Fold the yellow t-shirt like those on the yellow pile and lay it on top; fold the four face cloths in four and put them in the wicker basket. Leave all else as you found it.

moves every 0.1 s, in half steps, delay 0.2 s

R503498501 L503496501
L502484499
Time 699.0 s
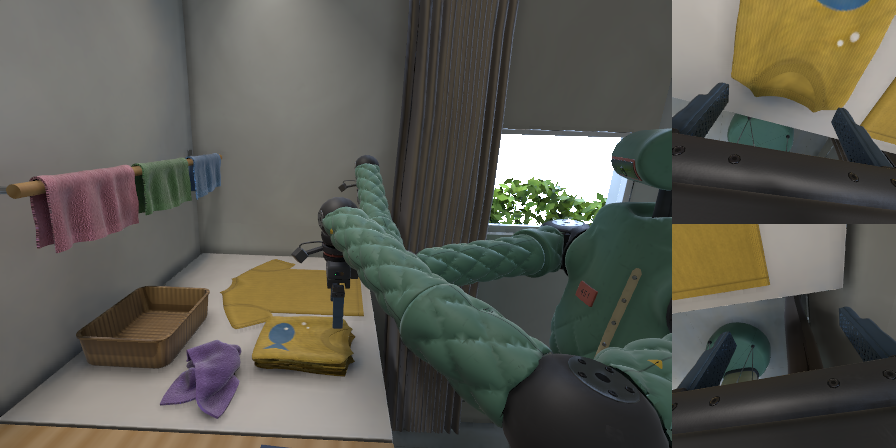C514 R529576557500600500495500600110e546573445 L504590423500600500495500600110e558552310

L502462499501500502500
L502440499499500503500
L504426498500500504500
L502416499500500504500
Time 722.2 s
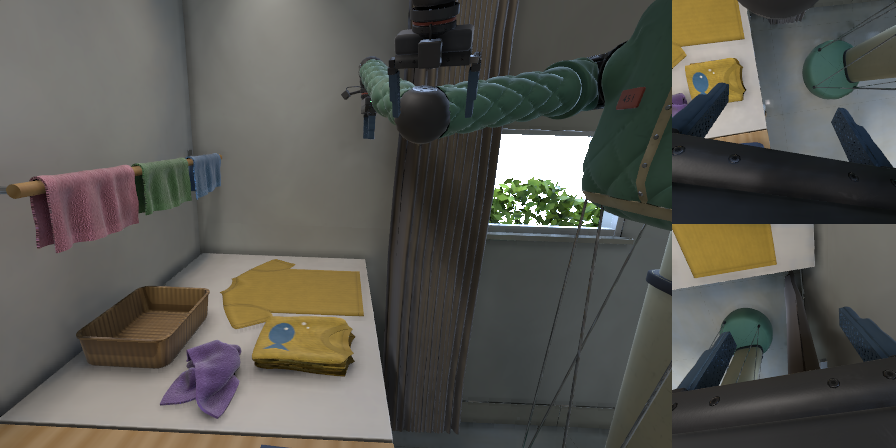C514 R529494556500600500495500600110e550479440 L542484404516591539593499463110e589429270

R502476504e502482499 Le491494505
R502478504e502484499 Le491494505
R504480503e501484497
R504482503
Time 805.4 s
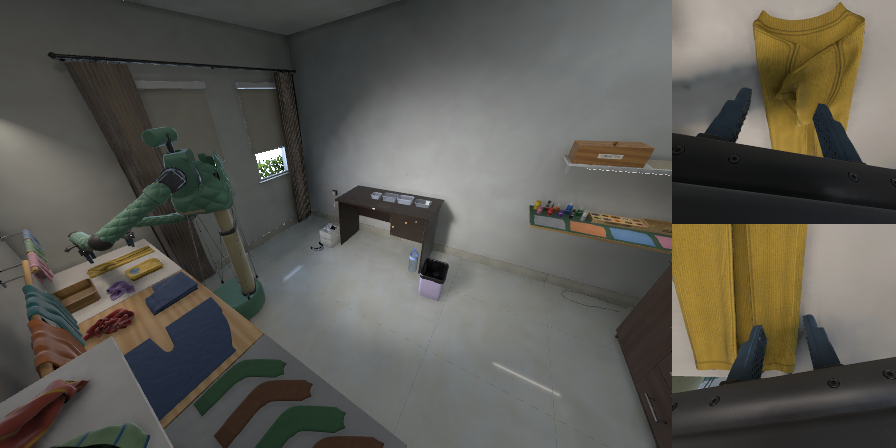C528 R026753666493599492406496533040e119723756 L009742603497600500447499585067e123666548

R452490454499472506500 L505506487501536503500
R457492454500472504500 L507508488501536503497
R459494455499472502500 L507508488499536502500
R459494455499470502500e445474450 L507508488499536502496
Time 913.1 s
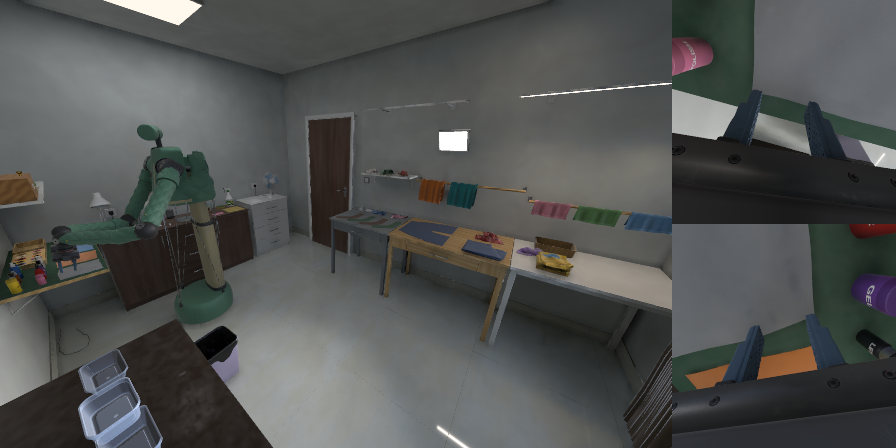C520 R035702593493599486437485424046e040667726 L068701566488599490563515576046e200634587

R497518496512500493500 L496518498509500486500
R498520499510500494500 L497520501507500490500
R499524502507500495500 L498522504505500494500
R500526504 L501524503
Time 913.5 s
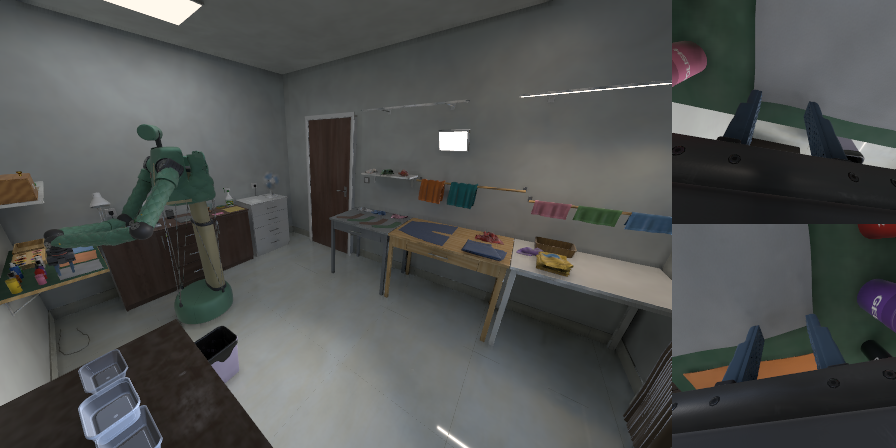C520 R034706591499600497437497423046e040664718 L066706565498600498563502577046e191635587

R500524504 L500524504
R500514504 L501516503
hold
hold
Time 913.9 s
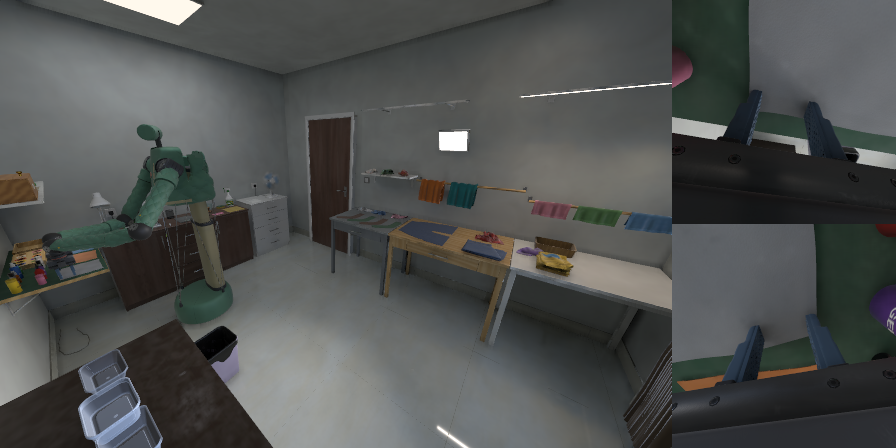C520 R034712591500600500437500423046e041665718 L066711565500600500564500577046e190637588

R501500503500500500497 L501500503500500500496
R503500504500500500493 L502500505500500500493
R504500506 L504500506
R504500506500500500497 L504500506500500500490
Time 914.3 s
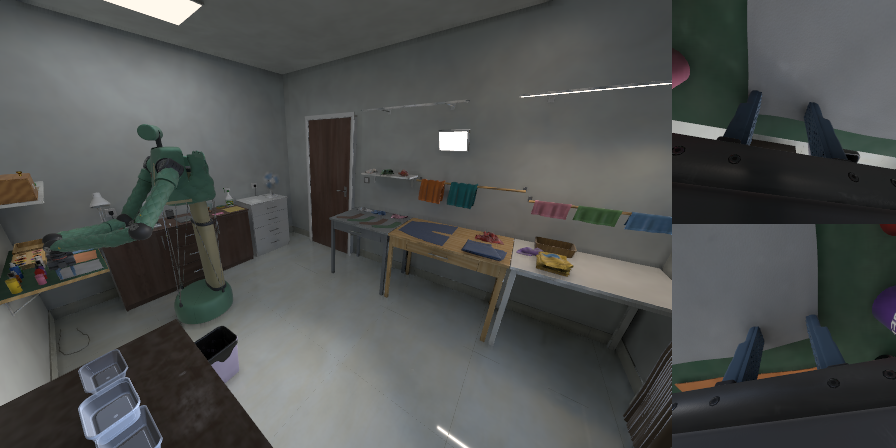C520 R034712591500600500437500423046e041664718 L066711565500600500564500577046e190637588

R505500507 L504500506
R504500506500500500497 L504500506500500500497
R505500507 L505500509
R505500507500500500497 L505500507500500500497
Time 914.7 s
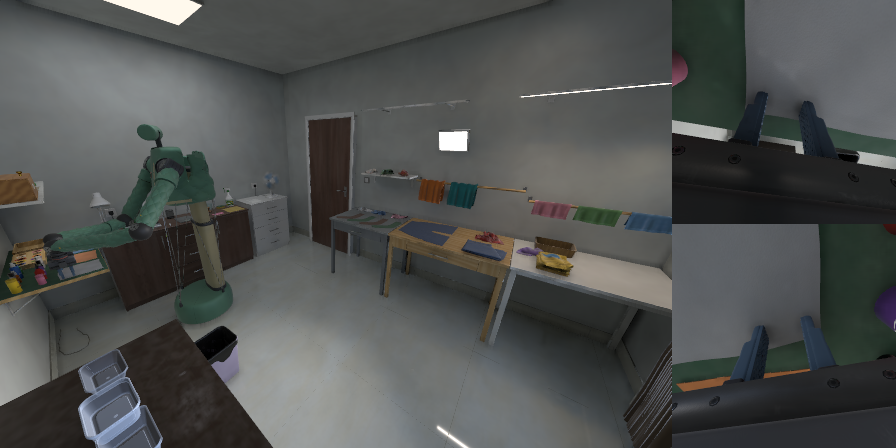C520 R034712591500600500437500423032e041665718 L067711566500600500564500577032e191637588

R505500507 L505500507
R504500506500500500496 L504500506500500500497
R503500508 L504500506
R504500506 L504500506
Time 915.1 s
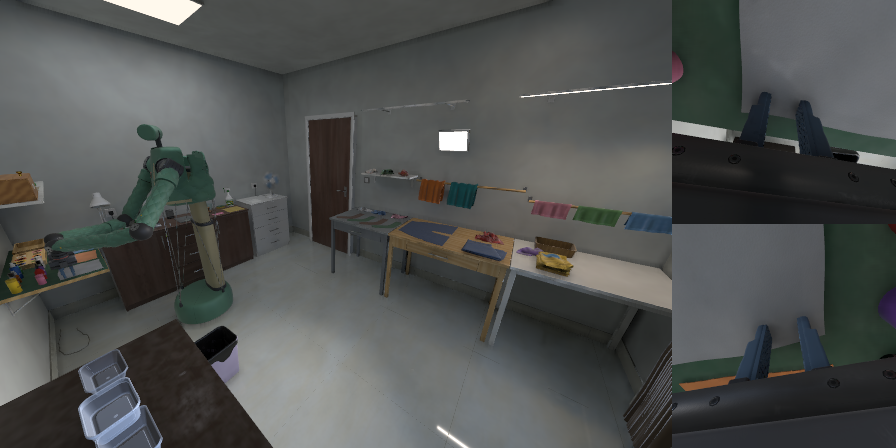C520 R035712592500600500437500423024e041665719 L068711566500600500564500577025e191637588

hold
hold
R502500505
hold
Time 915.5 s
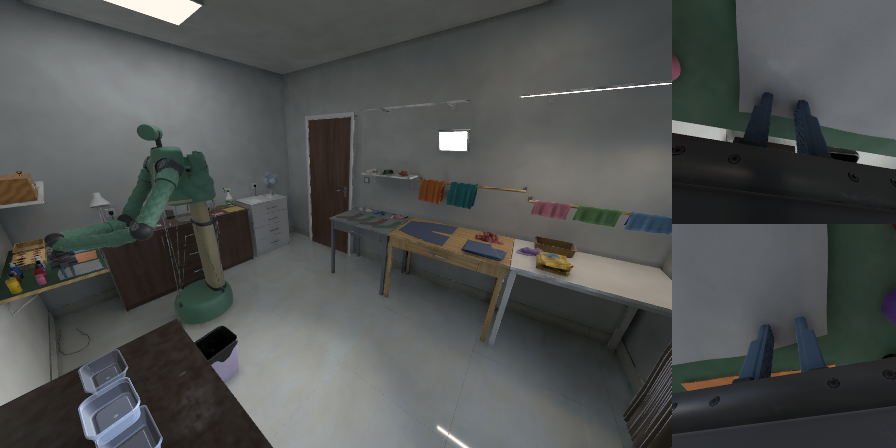C520 R035712592500600500437500423024e041665719 L068711567499600500564500577024e192637588

hold
R502498505
hold
R499496502 L501500503
L499500502
R496496498 L498500499
